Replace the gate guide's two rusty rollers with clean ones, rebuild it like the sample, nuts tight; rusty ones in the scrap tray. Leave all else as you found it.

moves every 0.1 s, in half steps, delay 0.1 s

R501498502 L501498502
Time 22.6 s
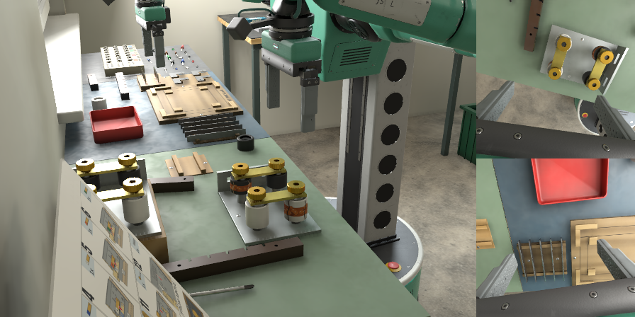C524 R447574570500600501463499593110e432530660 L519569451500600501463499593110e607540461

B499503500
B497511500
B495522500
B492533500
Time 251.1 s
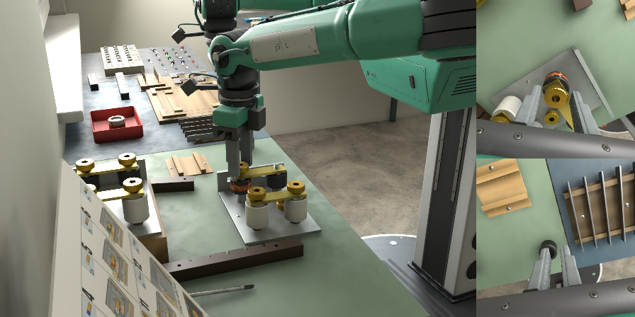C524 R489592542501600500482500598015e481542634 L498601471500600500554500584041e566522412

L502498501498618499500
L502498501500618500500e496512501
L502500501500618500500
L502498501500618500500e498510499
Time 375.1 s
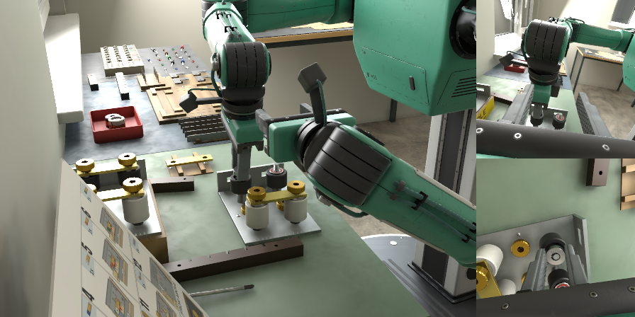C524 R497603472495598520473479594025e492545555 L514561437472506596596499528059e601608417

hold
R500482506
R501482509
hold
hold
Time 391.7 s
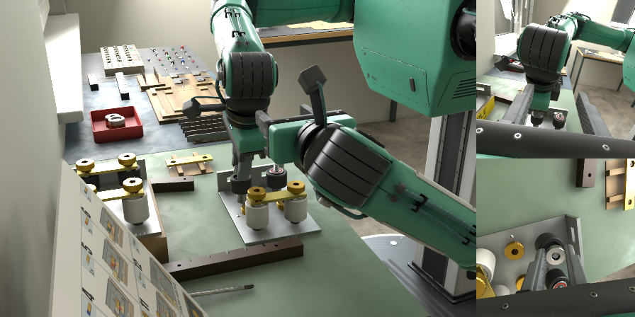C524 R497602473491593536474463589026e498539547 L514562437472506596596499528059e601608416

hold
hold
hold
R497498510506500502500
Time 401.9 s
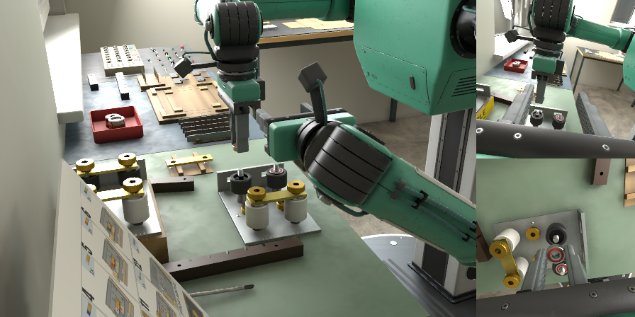C524 R497591472500600500473500596025e487540564 L514561438472506596596499528059e601608417

R501542504
R501536502
R501526502
R501520502
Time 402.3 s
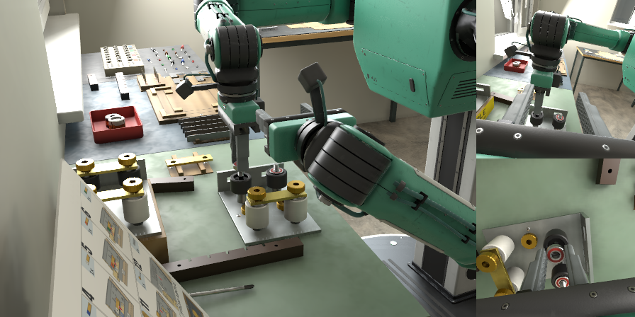C524 R497600472500600500473500596025e487544565 L514561438472506596596499528059e600609416

R501522502
hold
R502522501
R501522502
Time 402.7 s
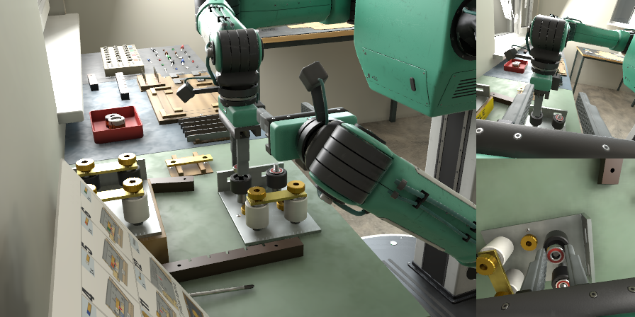C524 R497601472500600500473500596025e487545564 L514561438472506596596499528059e600609417

R501522502
hold
hold
hold
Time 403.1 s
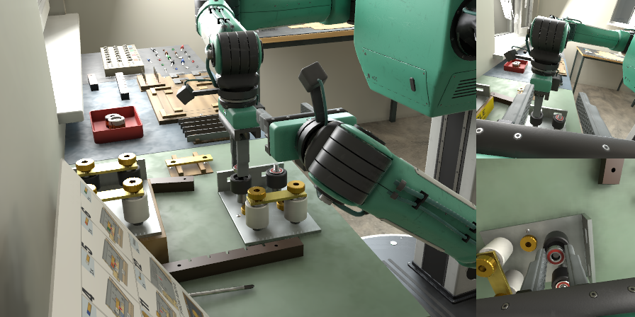C524 R497602472500600500473500596025e487545564 L514561438472506596596499528059e600609417

R501508502501500498510
R501498502501500498509
R501482502
R503468505
R503478505
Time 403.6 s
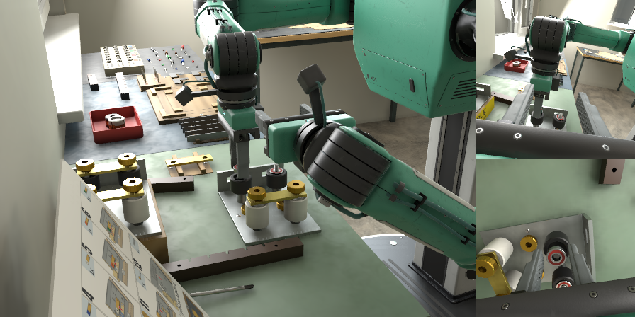C524 R497601472501600500473500596034e487545564 L514561437472506596596499528059e600609416

hold
hold
hold
hold
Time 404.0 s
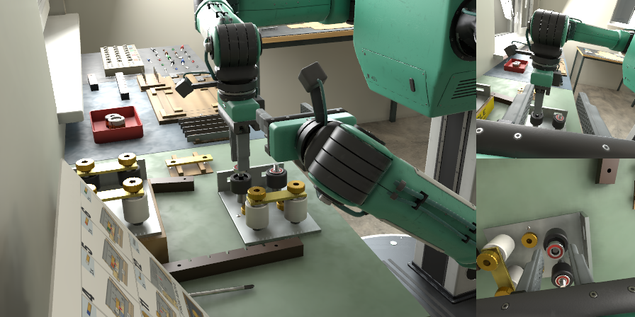C524 R497599472501600500473500596034e487544565 L514561438472506596596499528059e600609416

hold
R501496502499500502481
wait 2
R499500502
R499504502
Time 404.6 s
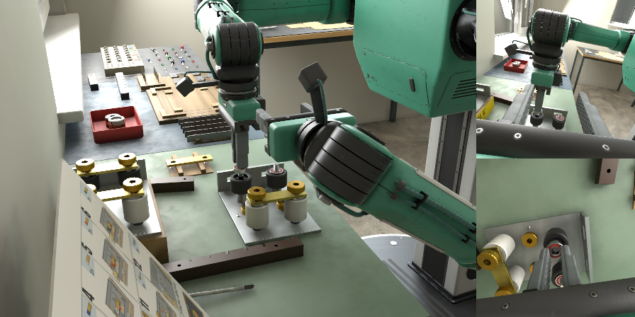C524 R498598472500600500473500596015e487544565 L514561438472506596596499528059e600609416

R501510502
R501514502
R501518502
R501524502
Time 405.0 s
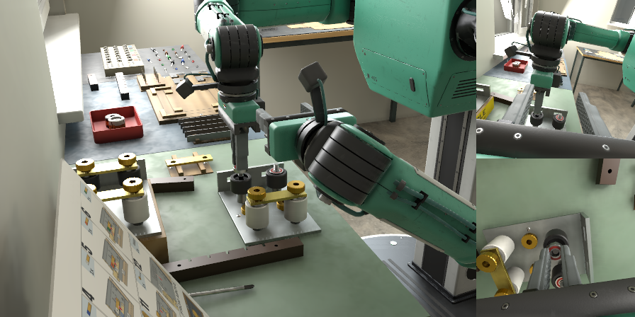C524 R497599472500600500473500596015e487544565 L514561438472506596596499528059e600609416

R501532502
R501538502
R501540502
R501538502
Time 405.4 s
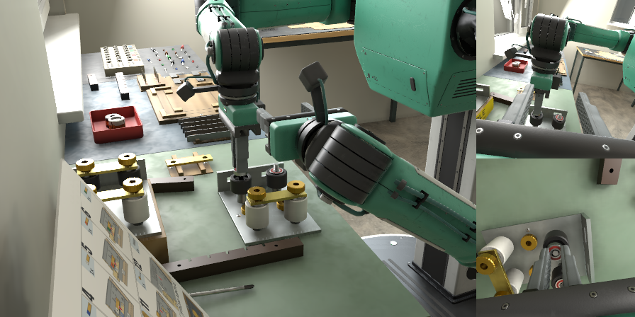C524 R497601472499600500473500596015e487546565 L514561438472506596596499528059e600609417

R501534502
R501530502
R501528502
R501530502
